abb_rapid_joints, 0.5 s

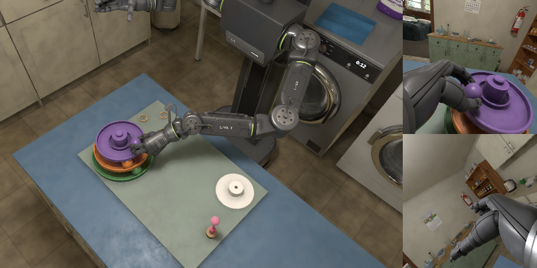R joints 125 52 -104 123 18 -81 171, 579 -190 470, 92 40 0, 39 -90 21, 81, tips 13 -10 103, 18 89 104, 3 90 105, -11 90 102, -24 88 86. L joints 72 27 -78 79 35 -32 104, 702 12 130, 29 -75 -60, -95 -29 -10, 30, tips 13 -18 104, 20 -60 105, 5 -61 105, -9 -36 47, -18 -35 43. Torso joints 666. Base. Camera 1065 539 1076, -47 -34 -81, -68 73 8
T_ROB_R: MoveAbsJ [125.4,52.3,-103.8,123.1,18.2,-81.1,170.8], vmax, fine, tool0;
T_ROB_R: g_MoveTo 80.6;
T_ROB_R: Set_thumb [12.5,-10.4,103.3];
T_ROB_R: Set_index [17.7,89.0,104.3];
T_ROB_R: Set_middle [3.3,89.6,105.3];
T_ROB_R: Set_ring [-10.5,89.9,102.2];
T_ROB_R: Set_little [-23.7,87.9,85.8];
T_ROB_L: MoveAbsJ [72.1,27.5,-77.8,78.5,35.5,-32.4,104.0], vmax, fine, tool0;
T_ROB_L: g_MoveTo 30.0;
T_ROB_L: Set_thumb [13.1,-17.7,104.3];
T_ROB_L: Set_index [19.5,-59.8,105.5];
T_ROB_L: Set_middle [5.0,-60.8,104.9];
T_ROB_L: Set_ring [-8.8,-35.6,47.0];
T_ROB_L: Set_little [-18.3,-34.8,42.6];
Set_torso [666.2];
Set_base [0.0,0.0,0.0];

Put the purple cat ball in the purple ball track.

T_ROB_L: MoveAbsJ [71.4,27.3,-77.7,78.1,34.8,-31.9,104.1], vmax, fine, tool0;
T_ROB_L: g_MoveTo 15.0;
T_ROB_L: Set_thumb [13.1,-24.2,103.3];
T_ROB_L: Set_index [19.5,-56.3,105.0];
T_ROB_L: Set_middle [5.0,-57.3,104.5];
T_ROB_L: Set_ring [-8.5,-35.3,47.3];
T_ROB_L: Set_little [-17.8,-34.3,42.9];
